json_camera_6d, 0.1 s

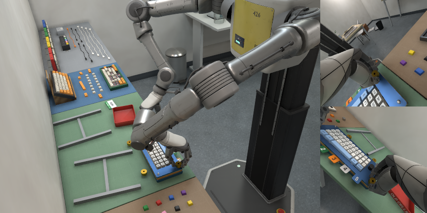R -38 77 1299, 6 82 57, -83 36 -43, 17, tips 16 32 134, 25 65 135, 7 66 135, -11 45 63. L 71 222 1080, 7 82 56, -99 10 -2, 17, tips 16 -33 134, 26 -66 135, 7 -66 135, -11 -45 63. Base. Camera 854, -7 -82 -57
{"right": {"position": [-0.038, 0.077, 1.299], "rotation": [0.557, 0.448, -0.699, -0.828, 0.361, -0.429], "gripper": 0.017, "thumb": [0.016, 0.032, 0.134], "index": [0.025, 0.065, 0.135], "middle": [0.007, 0.066, 0.135], "ring": [-0.011, 0.045, 0.063]}, "left": {"position": [0.071, 0.222, 1.080], "rotation": [0.074, 0.559, -0.826, -0.995, 0.099, -0.022], "gripper": 0.017, "thumb": [0.016, -0.033, 0.134], "index": [0.026, -0.066, 0.135], "middle": [0.007, -0.066, 0.135], "ring": [-0.011, -0.045, 0.063]}, "base": [0.000, 0.000, 0.000]}

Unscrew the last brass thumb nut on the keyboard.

{"right": {"position": [-0.037, 0.076, 1.298], "rotation": [0.892, 0.204, -0.403, -0.447, 0.529, -0.721], "gripper": 0.002, "thumb": [0.017, 0.046, 0.130], "index": [0.024, 0.059, 0.133], "middle": [0.007, 0.061, 0.132], "ring": [-0.011, 0.045, 0.061]}, "left": {"position": [0.072, 0.221, 1.080], "rotation": [0.555, 0.444, -0.704, -0.830, 0.357, -0.429], "gripper": 0.002, "thumb": [0.017, -0.048, 0.130], "index": [0.024, -0.059, 0.133], "middle": [0.007, -0.059, 0.132], "ring": [-0.011, -0.045, 0.061]}, "base": [0.000, 0.000, 0.000]}
